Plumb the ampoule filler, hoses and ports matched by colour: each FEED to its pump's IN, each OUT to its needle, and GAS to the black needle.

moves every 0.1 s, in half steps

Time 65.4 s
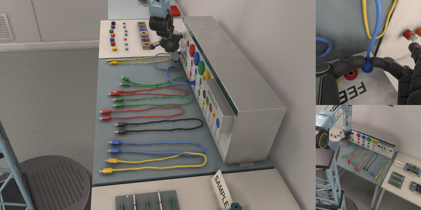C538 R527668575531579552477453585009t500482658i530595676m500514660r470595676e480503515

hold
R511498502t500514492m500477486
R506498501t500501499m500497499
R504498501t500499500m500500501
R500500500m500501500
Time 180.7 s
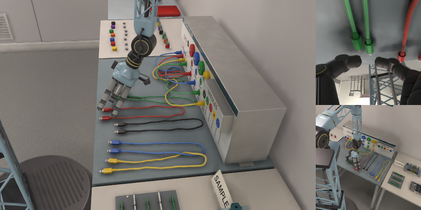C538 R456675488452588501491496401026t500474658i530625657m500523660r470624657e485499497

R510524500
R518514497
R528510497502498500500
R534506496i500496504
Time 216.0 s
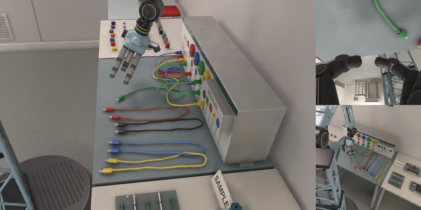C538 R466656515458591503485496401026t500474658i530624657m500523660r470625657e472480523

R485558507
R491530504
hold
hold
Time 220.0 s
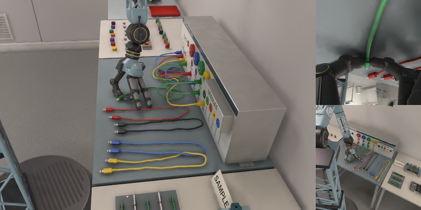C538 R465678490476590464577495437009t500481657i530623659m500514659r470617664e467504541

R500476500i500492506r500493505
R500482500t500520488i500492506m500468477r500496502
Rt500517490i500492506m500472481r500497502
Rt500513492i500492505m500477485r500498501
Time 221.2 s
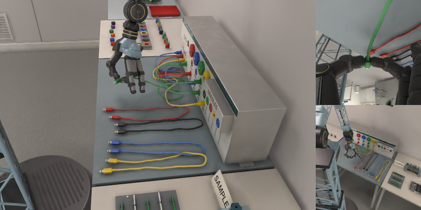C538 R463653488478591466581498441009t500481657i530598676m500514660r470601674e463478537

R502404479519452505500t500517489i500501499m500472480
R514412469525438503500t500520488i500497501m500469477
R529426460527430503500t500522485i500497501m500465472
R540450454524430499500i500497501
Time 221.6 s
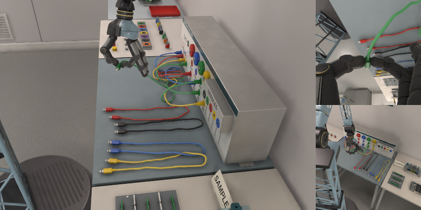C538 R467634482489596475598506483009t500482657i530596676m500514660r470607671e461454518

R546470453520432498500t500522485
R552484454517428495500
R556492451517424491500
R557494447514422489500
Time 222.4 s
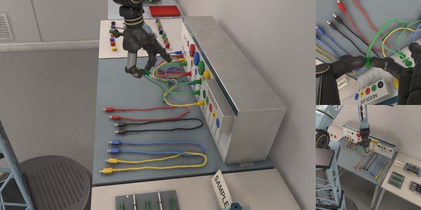C538 R492628460520598503549488586009t500482657i530595676m500514660r470607671e467447478

R573498433498418470500
R580508428494420469500
R588522427492426467500
R587538431493446473500
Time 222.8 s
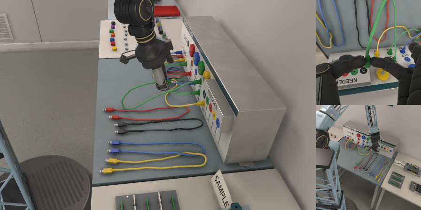C538 R510630445536592517487487598009t500482657i530595676m500514660r470607671e473457471

R578554441495474487500
R561554456
R542544474500502498500e518546466
R524528485e509528474
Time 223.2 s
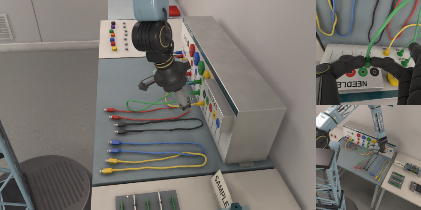C538 R523639436538590520474489596009t500482657i530595676m500514660r470607671e480471462

R511510492
R502502500t500521486i500499500m500466474
Rt500518488i500495502m500470478r500499501
Rt500515491i500491503m500475483r500496502
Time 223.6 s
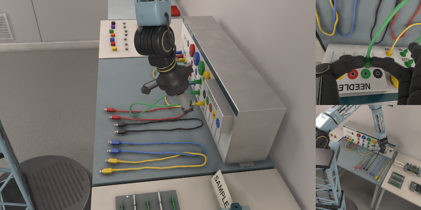C538 R525642435539590520475489596009t500482657i530593677m500514660r470607671e480473461

Rt500512493m500479487
Rt500510494i500498501m500482489r500499501
R504500501i500504499r500498501
R523502506500500498500
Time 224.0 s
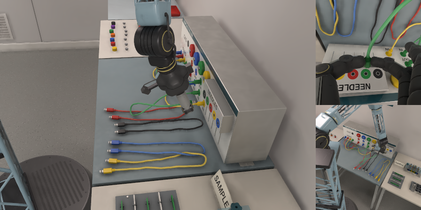C538 R525642435539590520476489596009t500481657i530589678m500514660r470604673e480473461

R543502510i500505498r500500499
R545502510r500500499
R534500506r500499500
R523498502r500495502
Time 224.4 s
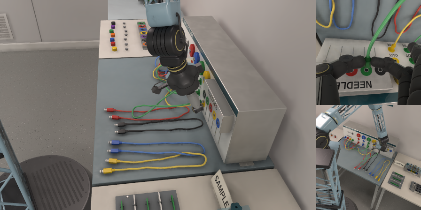C538 R534642437540590520475490596009t500481657i530593677m500514660r470601673e481475462

R516498501r500494503
R513498502
R511498504
R511498504
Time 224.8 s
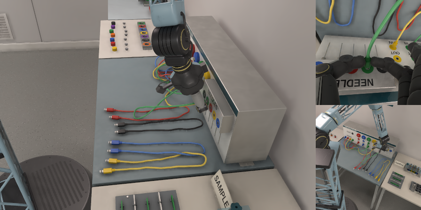C538 R537642437540590520476490596009t500481657i530593677m500514660r470596676e481475462

R513500504t500512494i500501500m500480488r500499500
R515500505t500514492m500477485
R517498505t500516490m500473481
Rt500518489m500470479
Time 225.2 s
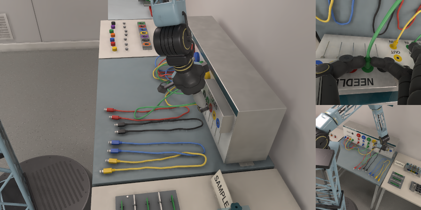C538 R538642437540590519475490596009t500482657i530595677m500514660r470595676e481475462

Rt500520487m500467475
Rt500522485m500465472
hold
Rt500516491m500473482
R509500502t500505498m500491496
R505500503t500499500m500499500
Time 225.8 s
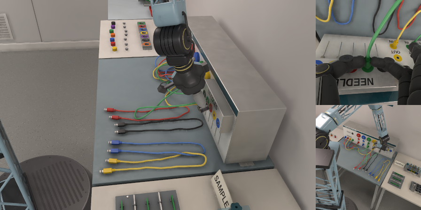C538 R538642437540590520476490596009t500481657i530594677m500514660r470595676e481475462

R502500502m500501500
R498500500t500499500
R487500498t500499500m500501500
R479502498t500498500
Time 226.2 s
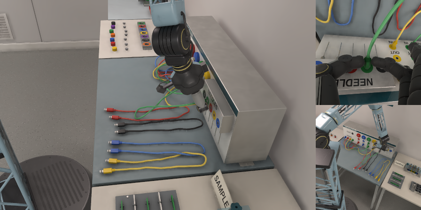C538 R536642437540590520475490596013t500480657i530594677m500516661r470595676e481475463

R480506502502498500500
R485508507502496502500t500499500i500507497m500502499r500507497
R493506503500496502500t500501500i500517491r500518490
Ri500517490r500520489
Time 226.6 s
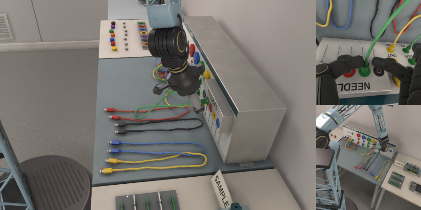C538 R534643438539590521473489596015t500479657i530605672m500517660r470606671e481475462

Ri500516490r500518488
Ri500514490r500513490
Ri500512491r500509492
Rt500503501i500508493m500497500r500507494
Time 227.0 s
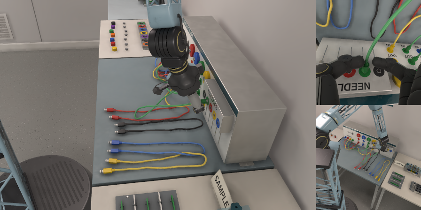C538 R534643438539590521473489596015t500480657i530621660m500518660r470622659e481475462

R500500498t500505501m500495500
R502500498
Rt500504500m500495500
R502498502t500504500m500495500
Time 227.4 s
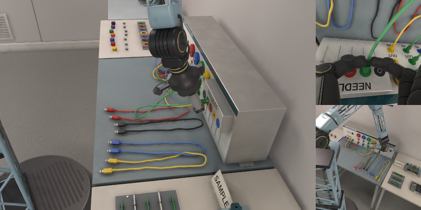C538 R534643437539590521473489596005t500484658i530623659m500513660r470625657e481476462

R503496504t500499500m500499500
R505494505t500501498i500501499m500497498r500499501
R512496508t500504497i500498501m500493496r500493506
R516496509t500506497i500494505m500491496
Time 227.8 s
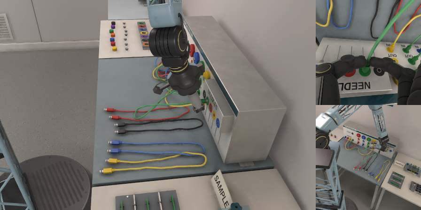C538 R534643438538590521474489596004t500484658i530620662m500512660r470622659e481475462

R523496512i500492507m500492496r500492506
R529494513i500493505r500492506
R537494515i500494504r500492506
R536496516i500495503r500492505
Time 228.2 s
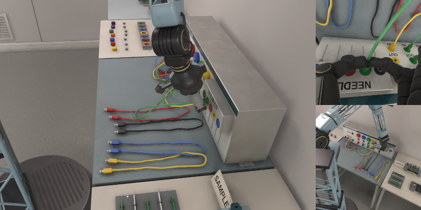C538 R536643438538590520475489596002t500485657i530610668m500511659r470612667e481476463

R536494520i500494504r500492505
R530496517i500493504r500492505
R516496509i500494504r500492505
R507498505r500492505
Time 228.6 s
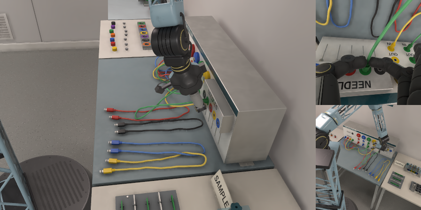C538 R535643438539590521474489596003t500485657i530603673m500511659r470603673e481475462

R500498502i500497502r500492504
R500498500i500499500
Ri500501499
Ri500500499r500497501
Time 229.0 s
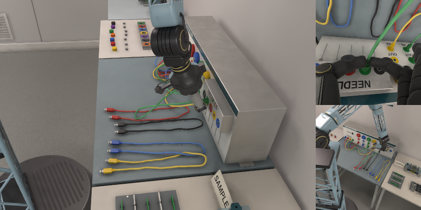C538 R535643438539590521473489596003t500485657i530602673m500511659r470596676e481475462

R500500502i500498501
Ri500496502
R500500500t500504498i500495502m500494497e498496488
R500500502t500503499i500498501m500496498r500502499e494490469
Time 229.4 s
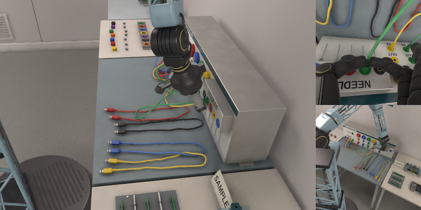C538 R535643438539590521473489596003t500485657i530597675m500511659r470594676e481475461

Rt500502499i500502499m500497499r500506497e492490455
R500500500i500506497r500509496e489488451
Ri500506496r500509496e489492451
Ri500506496r500507497e489494451
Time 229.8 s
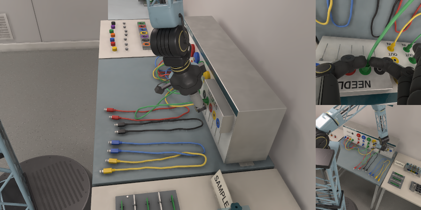C538 R535643438539590521473489596003t500484658i530603672m500511660r470603672e479472451

Re487494452
Re487494452
Ri500502499r500502498e487496452
Re487500454
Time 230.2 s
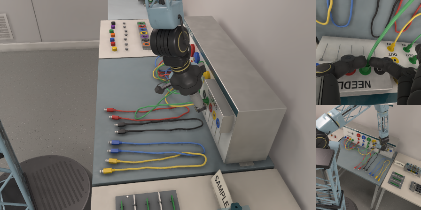C538 R535643438539590521473489596003t500484658i530606670m500511660r470606671e476471441

Re485500454
Rt500500499i500504498m500499499r500505497
Rt500495500i500511493m500506500r500511493e495500487
Rt500491501i500514490m500511500r500514490
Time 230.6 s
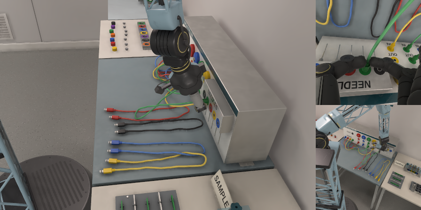C538 R535643438539590521473489596008t500482657i530614666m500514660r470615665e474471435

Rt500490501i500514489m500511500r500513490
Rt500493500
hold
Rt500499500i500501499
R498498500
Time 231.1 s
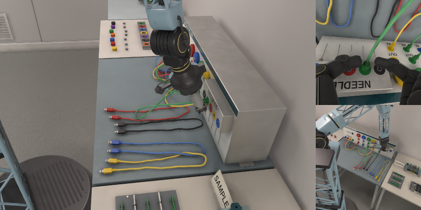C538 R535643438539590521473489596025t500474657i530625657m500523660r470625657e474471434

R493486497
R484470493
R460450493503510504500
R435436498506522511500
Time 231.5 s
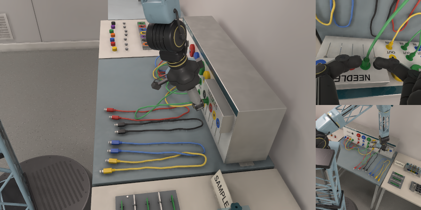C538 R531637437539590521476488596025t500474658i530624657m500523660r470625657e471464434

R416446510512542520500
R406470520516560530500
R407494524517572536500e460470450
R414508520515576536500e466488437
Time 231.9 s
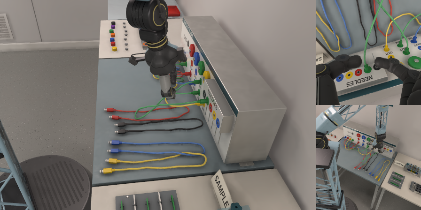C538 R512629440529595516521478595025t500474658i530624657m500523660r470625657e462452430

R418514519513578534500
R421518521509582535500
R425520522504584534500
R427520522502586532500
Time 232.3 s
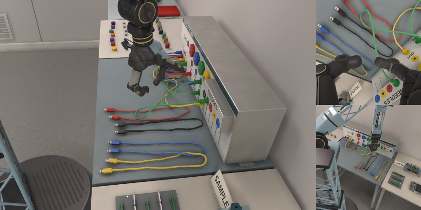C538 R494632443512599509577485562025t500474658i530624657m500523660r470625657e461451429

R428520520498586531500
R428520518493586530500
R430518517489586527500
R430520517484586525500
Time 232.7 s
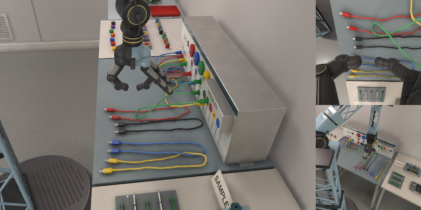C538 R478637447494600503600506500025t500474658i530624657m500523660r470625657e466453440

R430524517480586524500
R430530517478584522500
R432540517473584521500
R434550516469584520500
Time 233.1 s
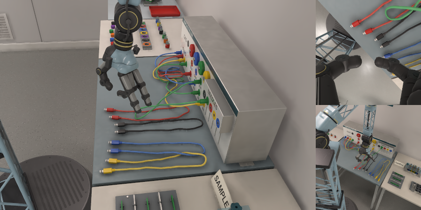C538 R462643451477597496576516437025t500474658i530624657m500523660r470625657e474461457

R438564516466580516500e545582589
R444576515466572515500
R455576510470560512500
R469562508477542508500
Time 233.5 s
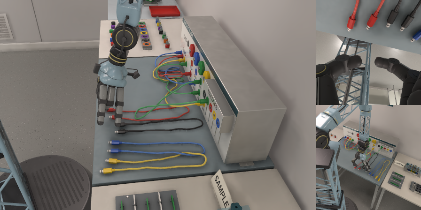C538 R449659453462592491528502404025t500474658i530624657m500523660r470625657e483480474

R480540504484524503500
R490518502
hold
hold
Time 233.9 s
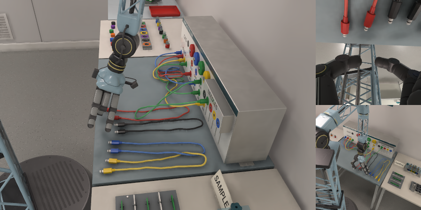C538 R447664454459591488518495402025t500474658i530624657m500523660r470625657e485487479

R505498507500512500500
R509498517502530498500
R512500522502548498500
R515500524502560500500
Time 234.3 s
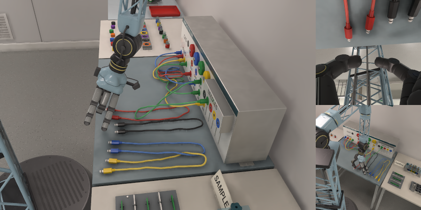C538 R448664457459591497497495400025t500474658i530624657m500523660r470625657e485486472

R517500523502554502500
R514500520500540502500
R508500513500522502500
hold
